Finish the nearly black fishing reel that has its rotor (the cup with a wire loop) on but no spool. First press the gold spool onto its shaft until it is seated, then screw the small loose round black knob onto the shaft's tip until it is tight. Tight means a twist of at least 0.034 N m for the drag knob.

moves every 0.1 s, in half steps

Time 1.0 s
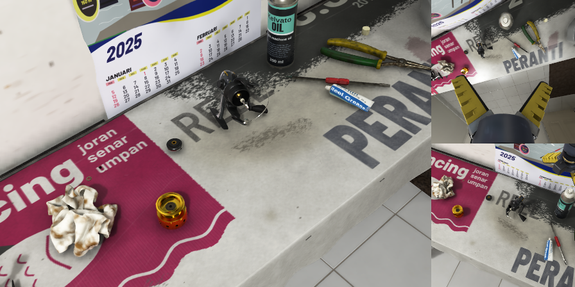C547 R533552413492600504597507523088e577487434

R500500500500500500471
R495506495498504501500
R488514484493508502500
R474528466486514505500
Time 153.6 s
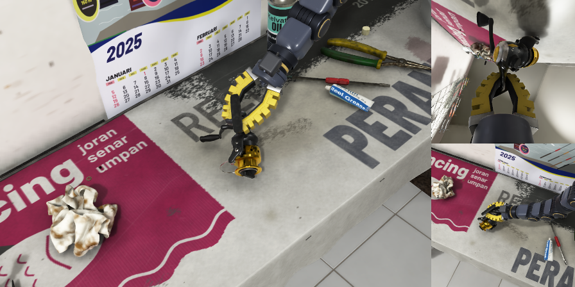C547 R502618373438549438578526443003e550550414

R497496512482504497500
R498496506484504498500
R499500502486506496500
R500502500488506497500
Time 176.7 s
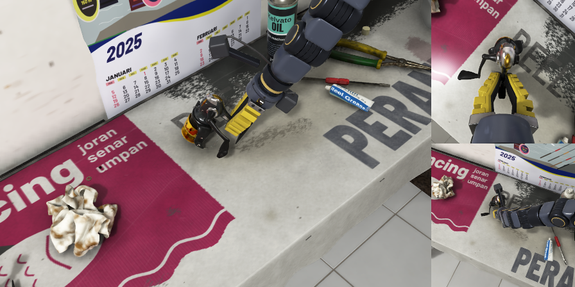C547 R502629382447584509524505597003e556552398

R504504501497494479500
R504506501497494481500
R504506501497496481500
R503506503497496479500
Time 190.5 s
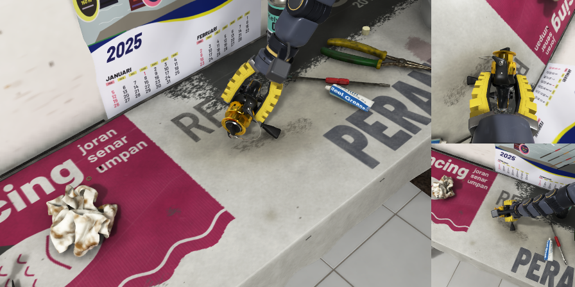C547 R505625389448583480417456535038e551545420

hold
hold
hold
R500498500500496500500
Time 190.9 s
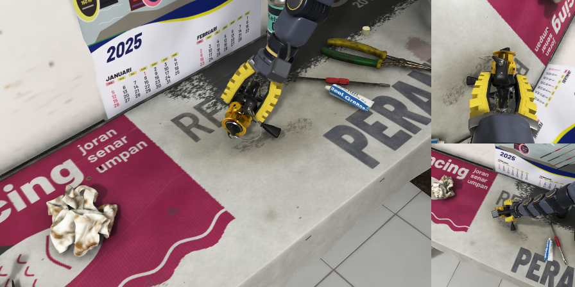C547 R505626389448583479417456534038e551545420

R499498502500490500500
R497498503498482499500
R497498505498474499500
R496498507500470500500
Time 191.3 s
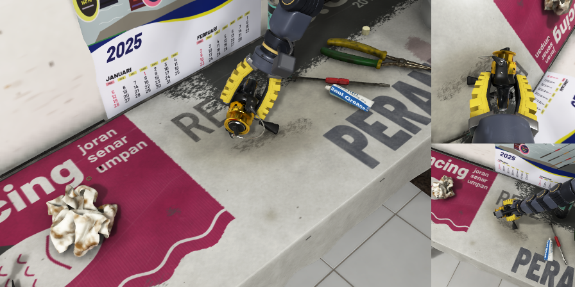C547 R505625390452583471412456521037e549545424

R497498505500468500500
R497500505500468500500
R496500507500468500500
R496498507500468500500
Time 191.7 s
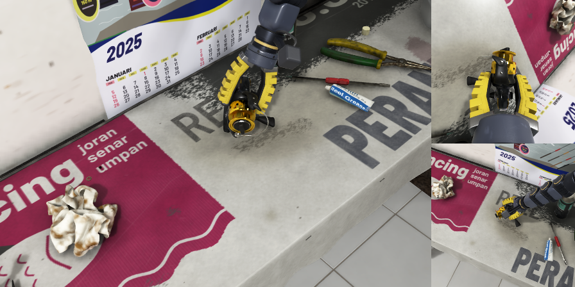C547 R504625391460583461410456499037e544544429

R498498506500466500500
R498500506500468500500
R498500506500468500500
R497500505500468500500
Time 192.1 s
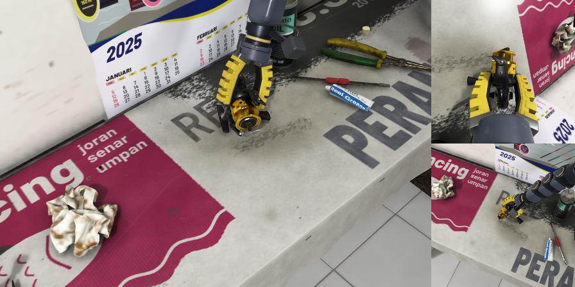C547 R504625392471583452413456477037e540543432

R497500503500472500500
R499500504500478500500
R499498504500486500500
hold
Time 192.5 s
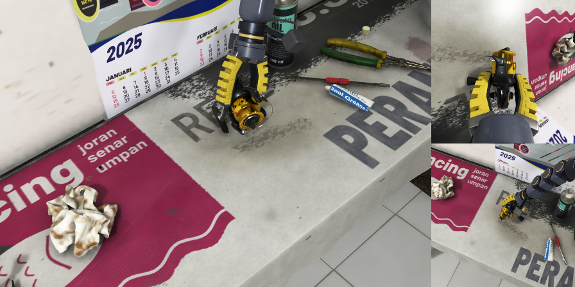C547 R503625392478583449417456464037e537544434

hold
R500500500
hold
hold
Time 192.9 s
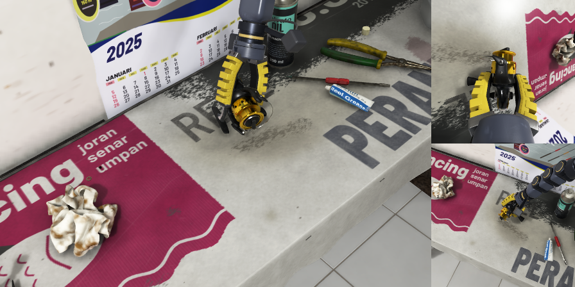C547 R503626392478583449417456465037e537544434

hold
R499498502
hold
R497500505
R496500507
R497500510
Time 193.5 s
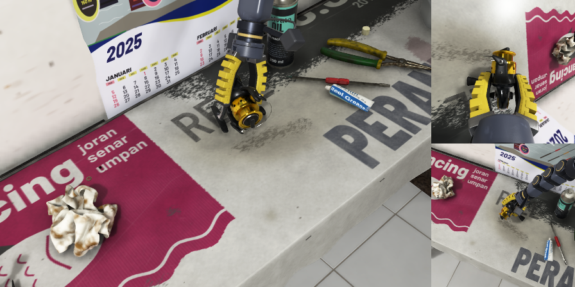C547 R503626393478583449417456465037e537544434

R497500510
R496500507
R497500505
R498500506
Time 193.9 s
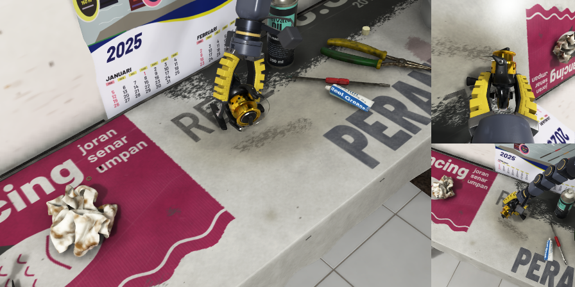C547 R502626395478583449417456465037e536544436

hold
hold
R500498500
hold
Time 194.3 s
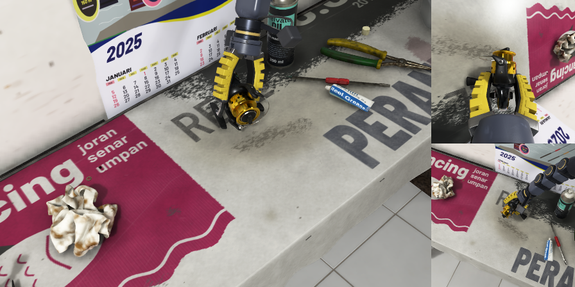C547 R502626395478583449417456465037e536544436

hold
R500500500499500498500
R498500501497500497500
R497498503495500497500
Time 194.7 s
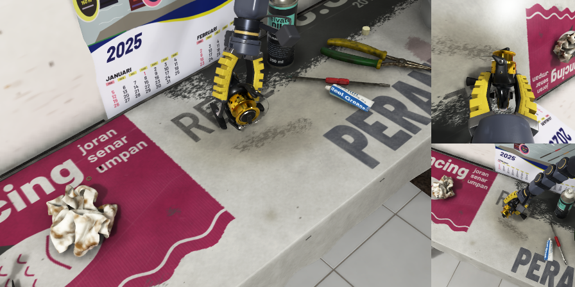C547 R502626396479582447417457465037e536545437

R497498503493500496500
R498498501491500494500
R498498501490500491500
R495498503489500493500
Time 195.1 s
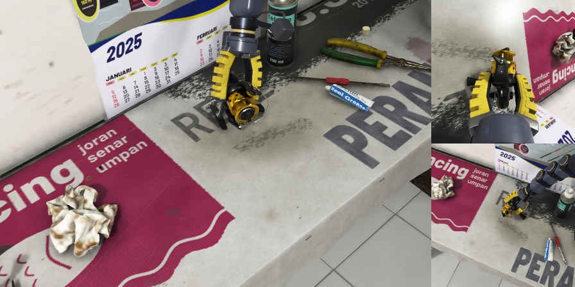C547 R501626396484580442414459468037e534546439

R495500503489500493500
R498500501489500493500
R497502503491500494500
R499502502495500495500
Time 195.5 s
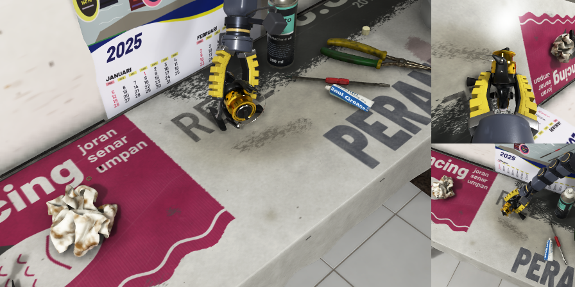C547 R500626397487576437413461471037e533549442

R501500502497500497500
hold
hold
hold
R498500499499500498500
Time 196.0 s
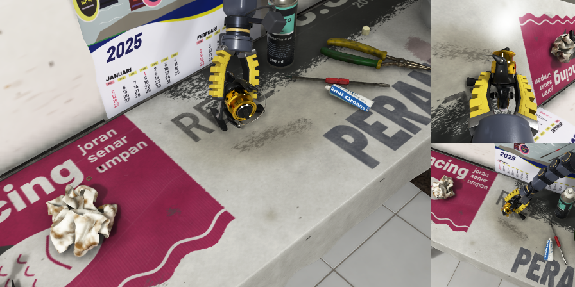C547 R500626397488576436412461471037e532549443

R498500501
R497500503497500497500
hold
hold
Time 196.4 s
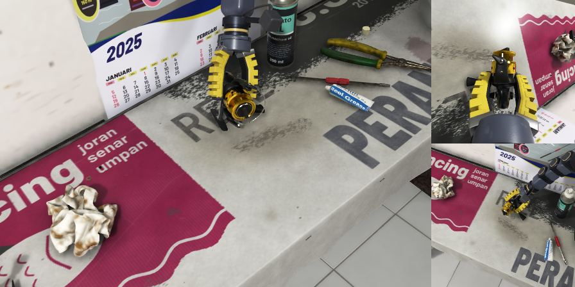C547 R500626397490575434412463472037e532550443

hold
R500500500500500500519
hold
hold
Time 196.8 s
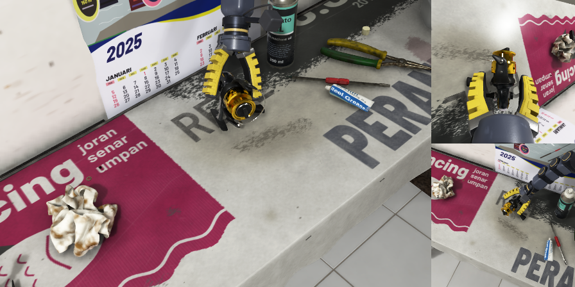C547 R500626397490575434412463472057e532550443

hold
hold
hold
R502494501
R506484502
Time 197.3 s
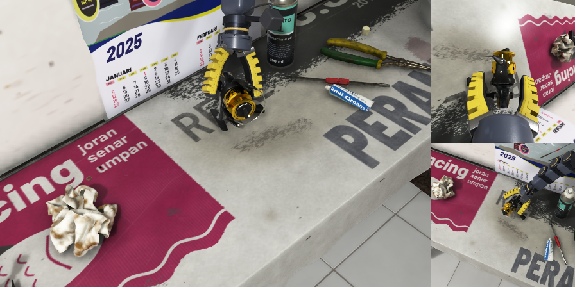C547 R500625397489575434412463472057e532550443

R512468503
R520452503
R525436498
R526422488
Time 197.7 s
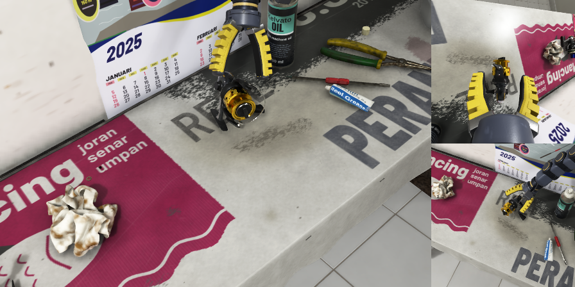C547 R505613397489575434412462472057e535540446

R528424478
R524430471
R515446473
R509468482
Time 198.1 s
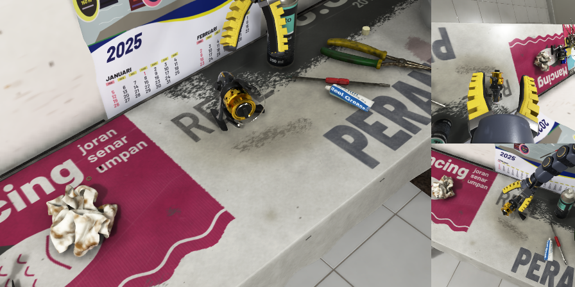C547 R509600392489575434412463472057e541527443

R504486491
R503496497
hold
hold
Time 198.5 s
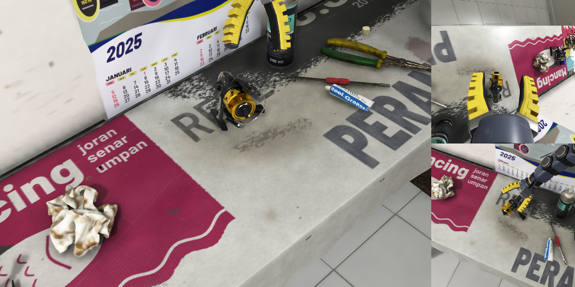C547 R509599391489575434412463472057e542525442

hold
hold
hold
hold
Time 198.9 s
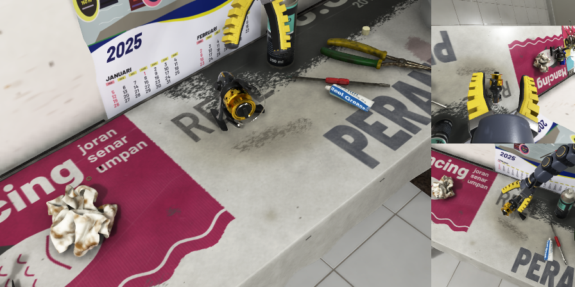C547 R509599391489575434412463472057e542525442

hold
hold
hold
hold
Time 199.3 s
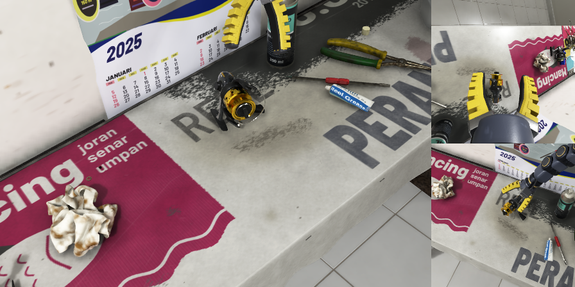C547 R509599391489575434412463472057e542525442

done
